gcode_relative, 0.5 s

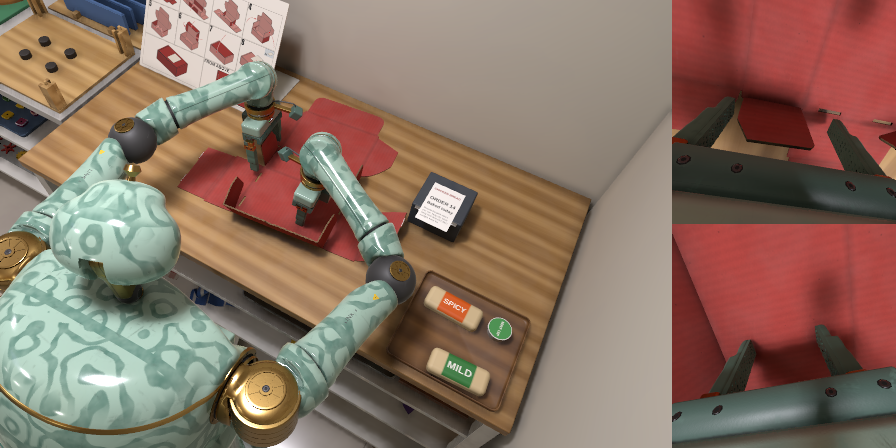R 596 -58 836, -1 14 -99, 100 6 0, 70. L 688 112 853, -6 -7 -100, -100 -7 7, 108. Base. Camera -15 -395 1821, 51 22 -83, 46 -89 5

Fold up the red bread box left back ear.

T1 G91 G1 X0.0 Y0.5 Z-3.6 A0.0 B0.0 C0.0 S69.9
T2 G91 G1 X-18.4 Y-3.0 Z34.1 A0.3 B1.9 C-0.4 S107.7
